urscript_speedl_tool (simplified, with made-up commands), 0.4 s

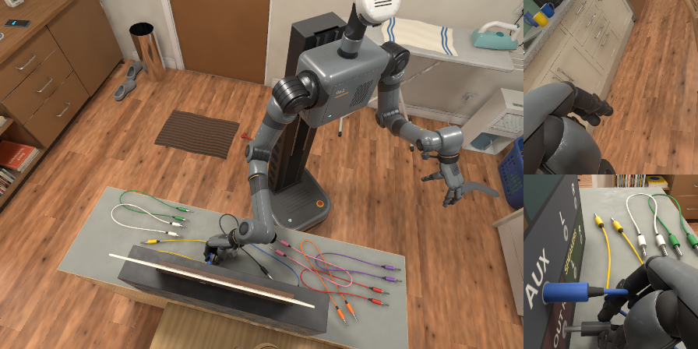R -126 1034 264, -20 83 -52, -84 13 52, 0, tips 14 36 123, 24 58 125, 6 45 63, -14 43 56. L 709 911 509, 0 100 0, -50 0 87, 96, tips 17 13 122, 29 -106 123, 6 -107 125, -18 -107 121. Base. Camera 1076, 4 85 52, 100 -5 0

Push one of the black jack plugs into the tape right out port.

right: speedl(in_tool([0.008, -0.003, 0.004, 0.00, 0.00, 0.00]), a=5)
right: rq_move(255)
right: set_thumb([-0.001, -0.003, 0.001])
right: set_index([0.000, 0.000, 0.000])
right: set_middle([0.000, 0.000, 0.000])
right: set_ring([0.000, 0.000, 0.000])
left: speedl(in_tool([0.000, 0.000, 0.000, 0.00, 0.00, 0.00]), a=5)
left: rq_move(0)
left: set_thumb([0.000, 0.000, 0.000])
left: set_index([0.000, 0.000, 0.000])
left: set_middle([0.000, 0.000, 0.000])
left: set_ring([0.000, 0.000, 0.000])
set_base([0.000, 0.000, 0.000])
